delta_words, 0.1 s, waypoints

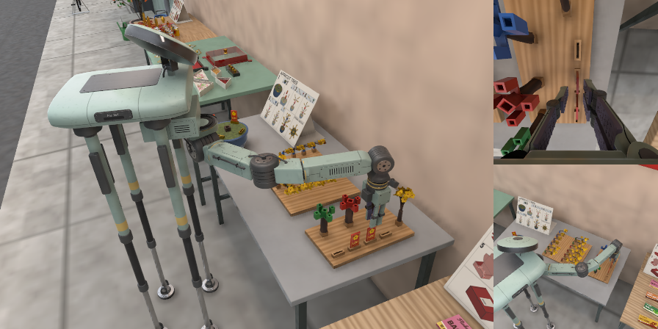R 359 939 1014, -1 100 1, 39 1 -92, 26. Base. Camera 1070, -5 56 83, 100 8 0

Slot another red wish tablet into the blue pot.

R right 2 down 5 near 1 tipaway 0 B500500500
